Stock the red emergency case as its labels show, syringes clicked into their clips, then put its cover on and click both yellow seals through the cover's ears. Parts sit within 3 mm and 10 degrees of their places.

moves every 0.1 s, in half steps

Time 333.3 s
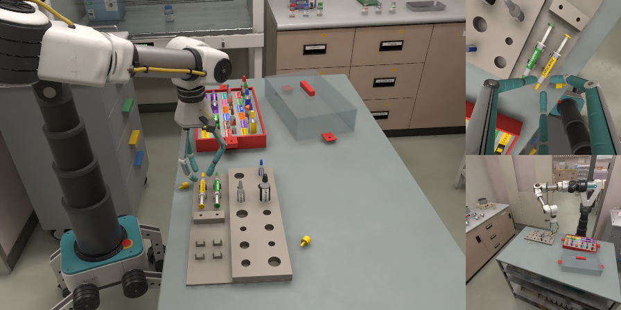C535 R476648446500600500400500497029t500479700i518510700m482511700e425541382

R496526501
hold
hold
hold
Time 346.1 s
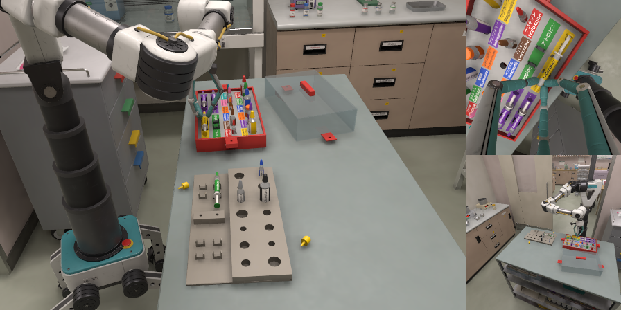C535 R474644513499600500400500493008t500484700i506505700m494504699e468570425

hold
R498496501t500503499i498497499m501498500
R498494501t500501500i499499500m500499500
Rt500499500i501500500m499500500
R497490500t500498500i501501500m499501500
R498472497500502500500t500497500i502501500m498501500
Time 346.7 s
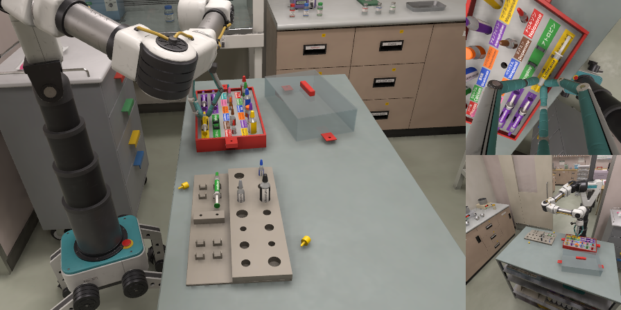C535 R474643513500600500400500493010t500483700i506505700m493505699e468570425

R500454490500506500500t500497500i503501500m497502500
R506454465500518500500t500495500i510505500m492504500
R511468436500530500500t500498499m492504500
R513486413498540501500t500501500i507503500
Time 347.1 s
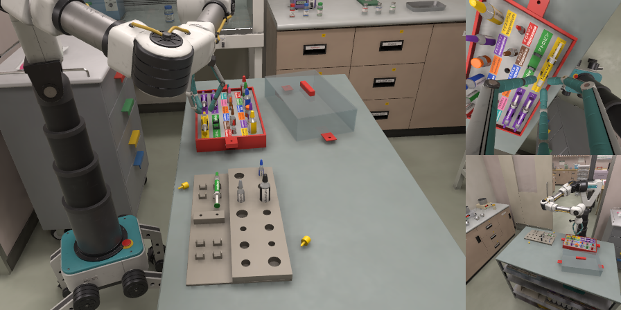C535 R475637508500600501400500502024t500478700i514509700m486509699e466567420

R516494404500544500500
R519498404500546500500
R519498404500546500500
R517498405498546501500
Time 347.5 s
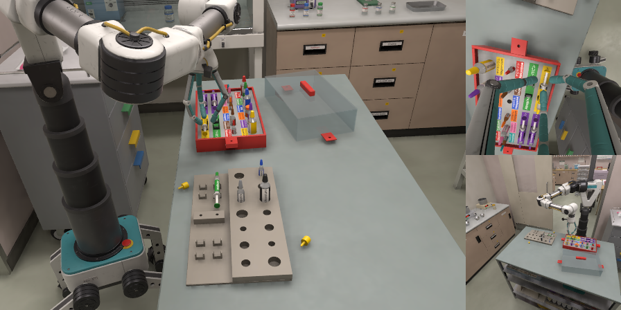C535 R478637493499600501403499525026t500480700i517510700m484510699e456561405

R517498405497546500500
R517498405497546500500
R519496404499546498500
R517498405500546500500
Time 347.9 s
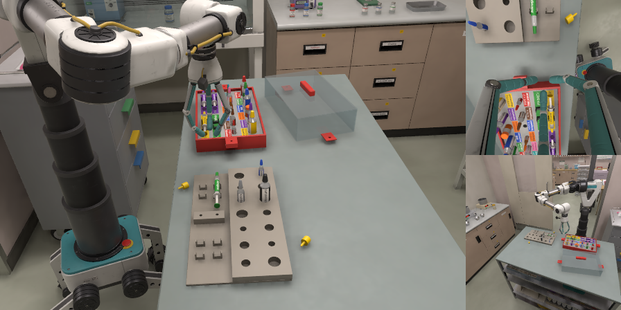C535 R482637474499600500415499553026t500481700i517510700m484510699e445555394

R516498404500544500500
R517498405500544500500
R519498404500544500500
R517506408500544500500
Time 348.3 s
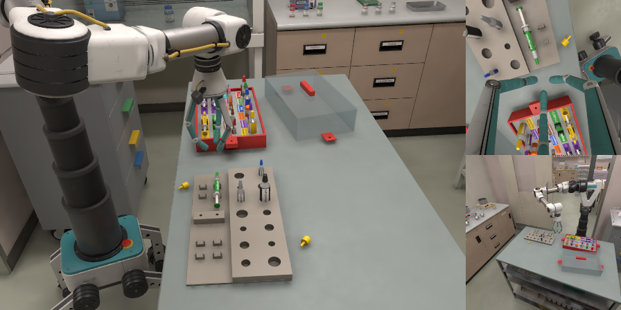C535 R485637458499600501432499574026t500481700i517510700m484510699e435548386

R515518415497542500500
R510536441499528498500
R504548469499514498500
R499538493500504500500
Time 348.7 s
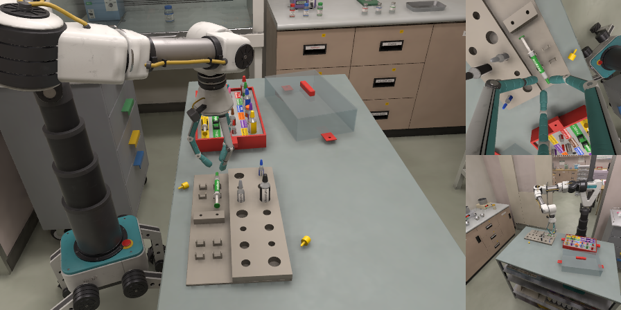C535 R488642446500600501448499585026t500481700i517510700m484510699e429544383

R497520500
hold
R497498502
hold
hold
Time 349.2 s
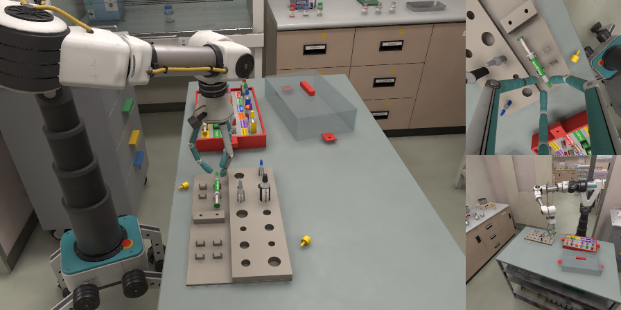C535 R487645446499600500448499585026t500481700i517510700m484510699e430545384

hold
R498496504
hold
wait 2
R498512501t500499500i501500500m498501501
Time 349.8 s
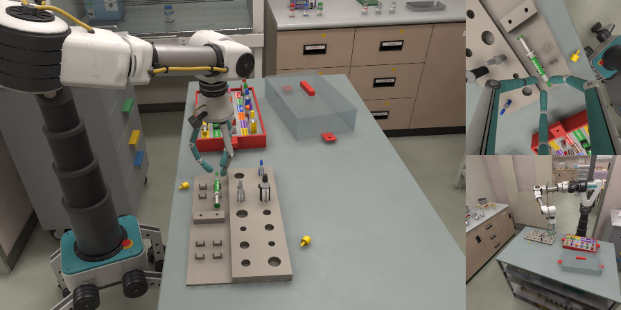C535 R488645446499600500448499585026t500481700i517510700m484510699e430545384

R498526501499500498500
R497538502
R498536501m499500500
R496526501
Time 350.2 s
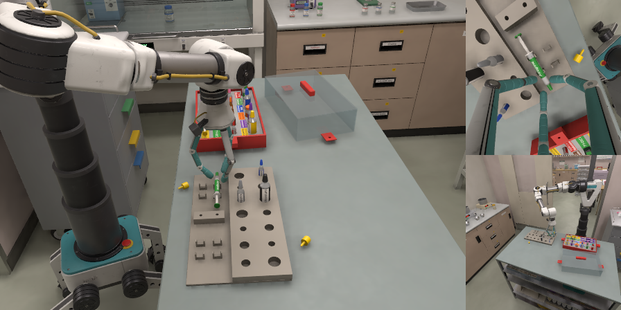C535 R488649446500600500448500585028t500480700i518510700m482511700e431547385

hold
hold
hold
hold
Rt500506500i495497500m505497500
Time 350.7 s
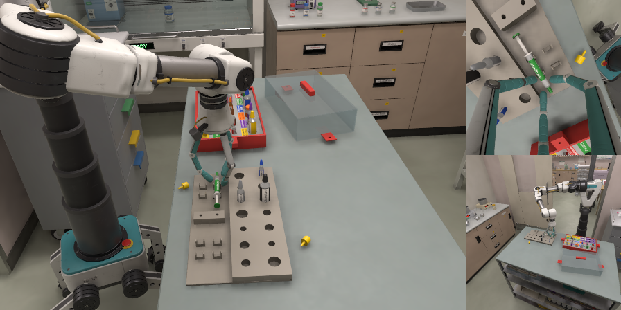C535 R488652446500600500448500585028t500480700i518510700m482510700e431547385

hold
Rt500507500i495497500m505497500
Rt500507499i495497499m505497499
Rt500507499i499499499m505497499
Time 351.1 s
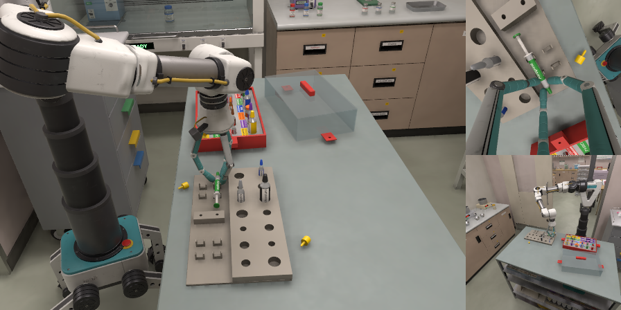C535 R488652446500600500448500585015t500488700i513508700m489507699e431547385

Rt500501499m505497499
Rm504498500
hold
Rt500506499i494497498m504498499
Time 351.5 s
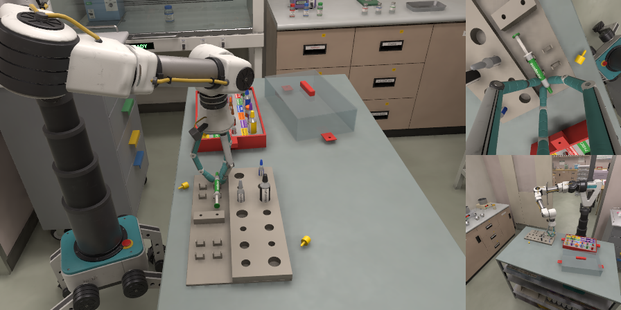C535 R488652446500600500448500585013t500488699i515508700m492504700e431547385

Rt500511497i487493496m509495496
Rt500514495i482490493m514492493
hold
R497486502m512495495
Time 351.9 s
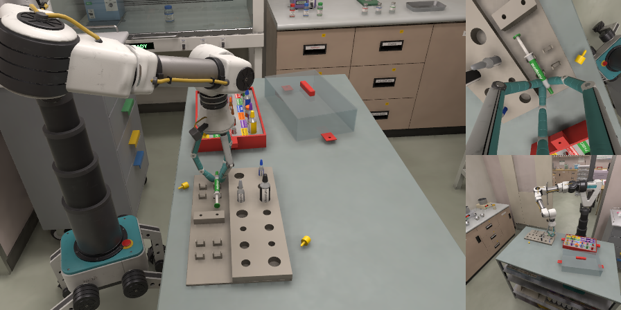C535 R488652446500600500448500585007t500493698i513508700m495501697e431547385

R497466502
R497438502
R498410501
R498390504
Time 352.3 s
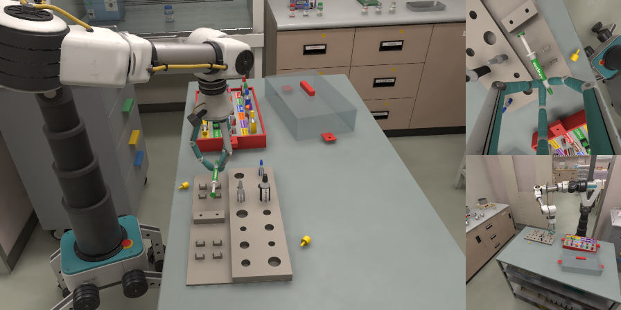C535 R488644446500600500448500585006t500493698i513509700m495501697e430545384

R497378510
R497390532
R495420568500498500500
R493456602
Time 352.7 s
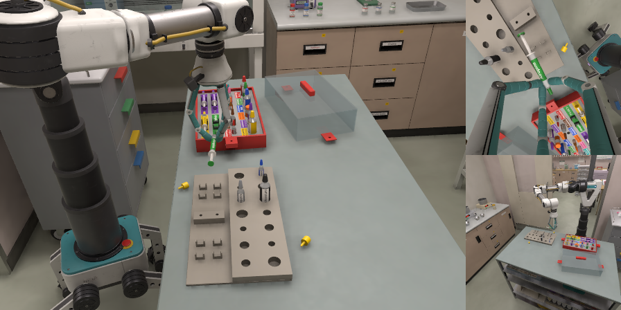C535 R487625453500600500448500585006t500493698i513509700m495501697e430543384

R494480622e580544547
R492492629t500509497i485488493m512496495
R491496631500498500500
R490496630
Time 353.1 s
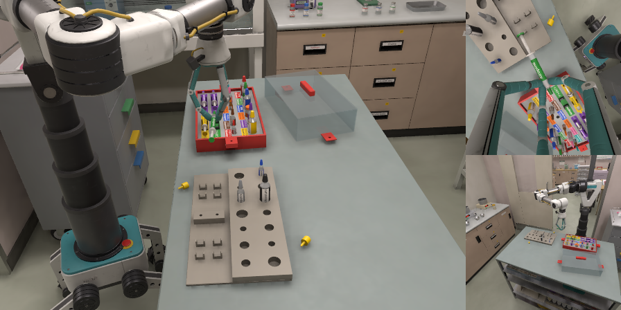C535 R487623474500600500447500585006t500493698i513509700m495501697e445551394

R492498629501498502500
R492496629501498502500
R492498629
R492502629500498500500
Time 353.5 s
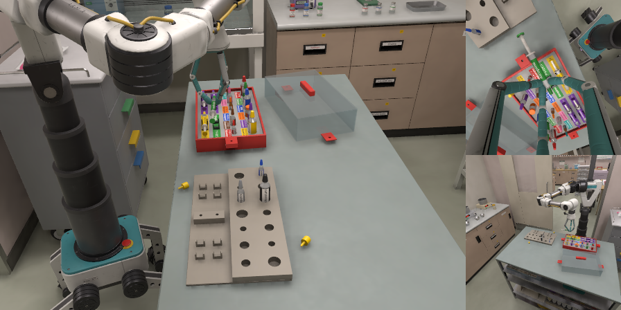C535 R486623494499600500446499584006t500493698i513509700m495501697e461560410

R491510624500498500500
R490532604
R493560572502498499500
R494578538
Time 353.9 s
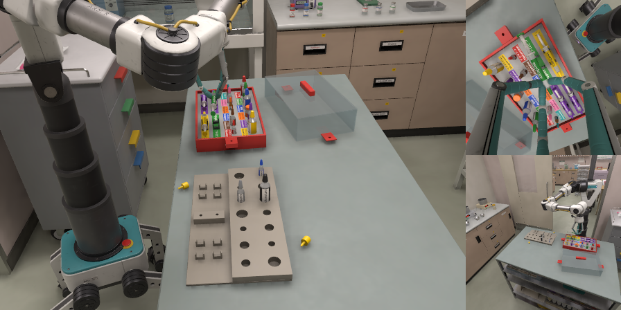C535 R485630513499600500445500584006t500493698i513509700m495501697e470566426

R495576514
R497556502
R498530501
hold
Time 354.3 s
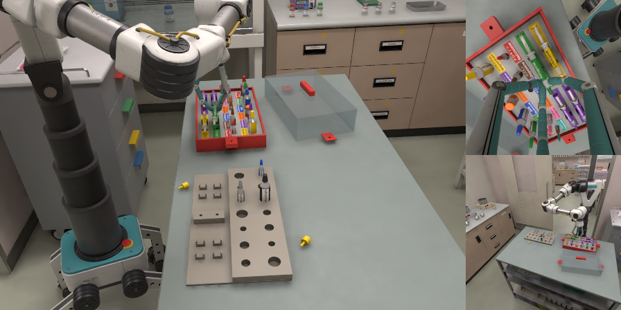C535 R485639514499600501445499583006t500493698i513509700m495501697e469571427

hold
Ri485487494m512497496
hold
hold
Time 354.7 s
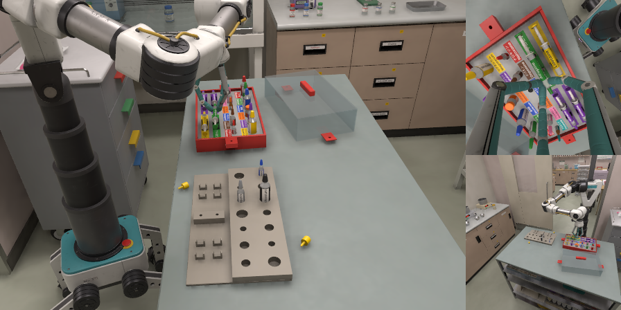C535 R485640514499600501445499583006t500493698i514508700m495501697e469571427

hold
R496498501
hold
hold
R497498500
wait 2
R497500502497498500500
R497504502493496501500i484489493
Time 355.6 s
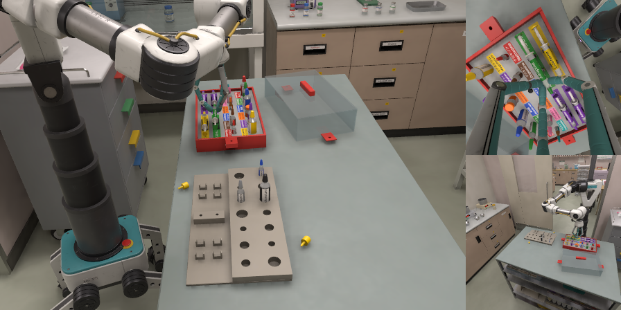C535 R485640514500600500444500583006t500493698i514508700m495501697e469571427

R497512502492496499500
R498516501492496499500
R498522501
R498524501e498502501
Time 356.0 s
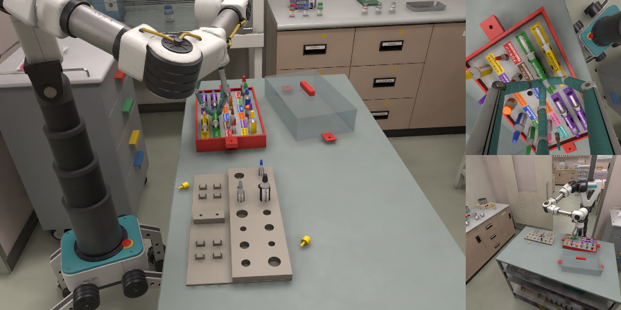C535 R485642513500600496443503582006t500493698i514509700m495501697e470572429

R497518502
hold
hold
hold
Rt500507498i488491495m509498497
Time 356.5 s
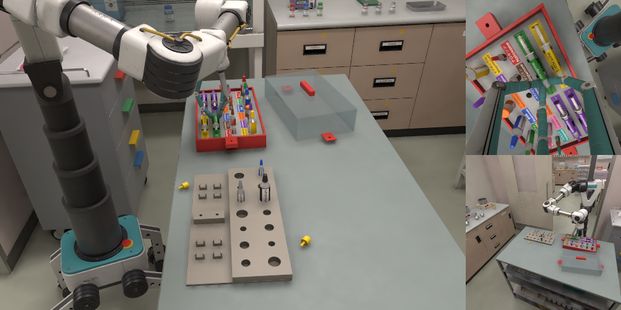C535 R485645514500600496443503582006t500493698i514509700m495501697e470572430

R498496501t500502499i496497499m503499499
R498494501t500499500i501500500m499500500
R498492501t500499500i501501500m499501500
R497478500t500498500i501501500m498501500
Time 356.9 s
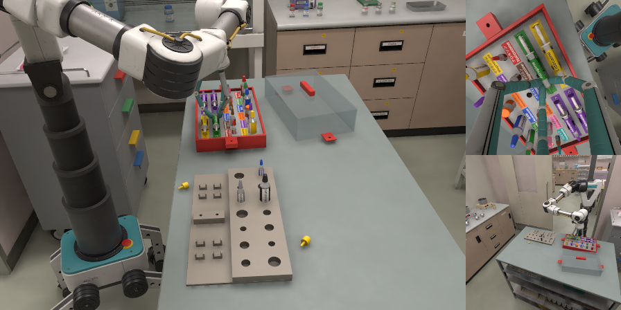C535 R485645514500600496443503582010t500491698i516510700m494501698e470572430

R496464495t500498500i501501500m498502500
R496460478503502500500t500493500i504502499m494504500
R495468461504502499500t500493501m493506501
R493480449507504499500t500494501i501500499m493505501
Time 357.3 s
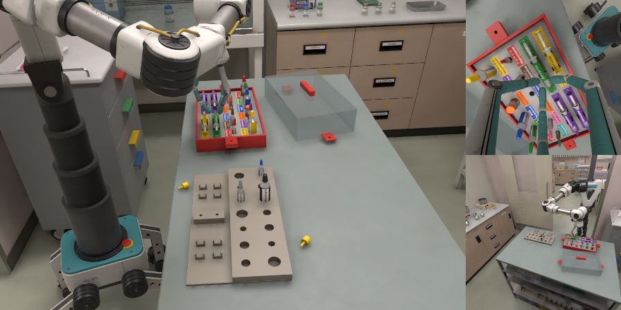C535 R485640512500600497443503582018t500486698i518511700m490504698e468569426

R493488452t500497501i498498500m496504501
R495492468
R496496485t500499500m499501501
R498498497500500500500
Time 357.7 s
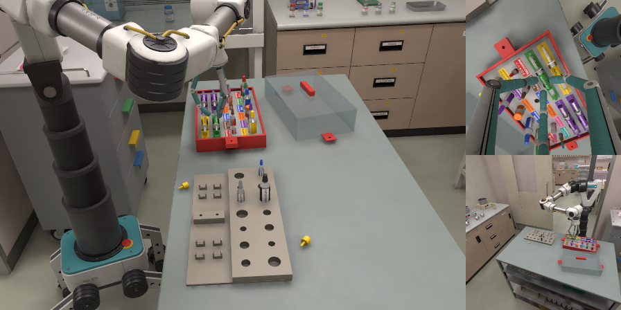C535 R484638504500600500444500583025t500482699i517510699m484509699e465567418

hold
R497498502
Rt500502500i498499500m503499500
R497500502t500504500i496497500m505497500
R497502502t500504500
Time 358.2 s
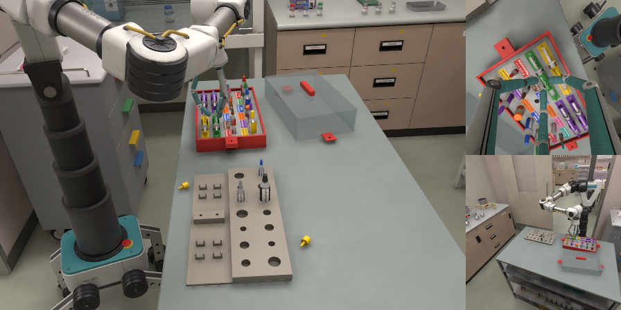C535 R484638504500600500444500583022t500483699i516509699m485509700e465567418

R497504502t500504500i496497500m504497500
R497504502t500504500i496498500m504497500
R497504502t500504500i496498500m505497500
R498504501t500504500i496498500m505498500
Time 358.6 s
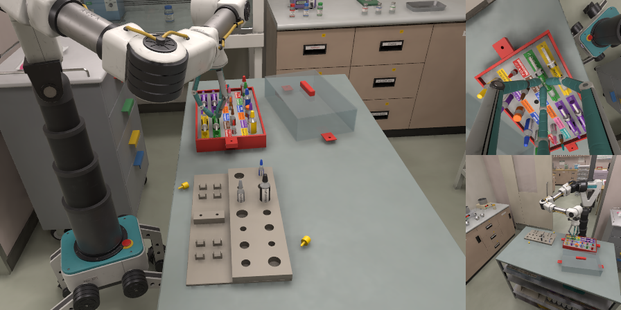C535 R484639504500600500444500583009t500489699i510506699m492504700e465568418

R498504501503500500500t500504500i496498500m505498500
R498504501t500504500i496498500m505498500
R497506502t500504500i496498500m503498500
R497508502t500504500i495497500
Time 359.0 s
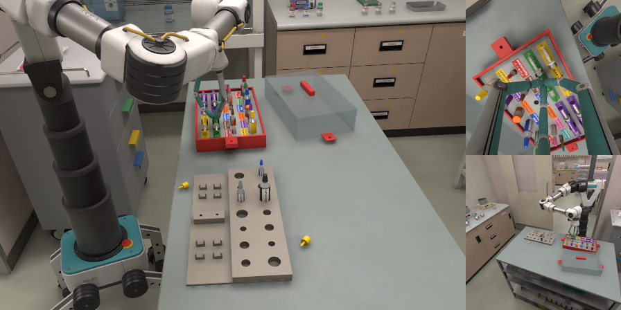C535 R484640504500600501444499583001t500493699i507504700m496503700e464568418

R497514502t500504499i494497498m506496497
R497522502t500505498i493496497m508495497
R497526502t500505498
R496530501t500512495i485492493m515491493
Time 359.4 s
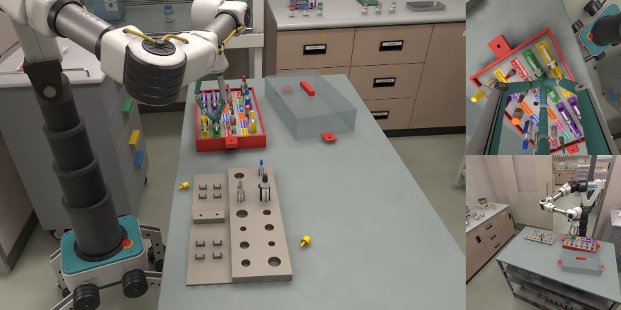C535 R485642505500600501444499583000t500494699i506502700m497502699e464569418

R496532498t500528487i465481480m534480481
Rt500524489i469483483m531482484
R496530498t500518493i475487488m524486489
Rt500512497i482491493m517490494
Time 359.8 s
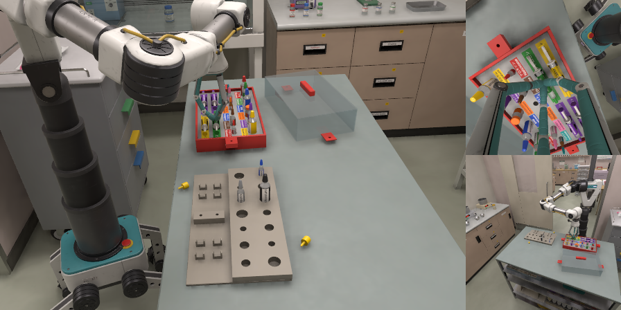C535 R484642505500600501444499583000t500495698i506502699m498502698e464569418

Rt500507499i489495497m510494498
R496526498t500506499i490495497m509494498
R496512498t500502500i495498498m504497499
R496494501t500493500i504504499m493503500
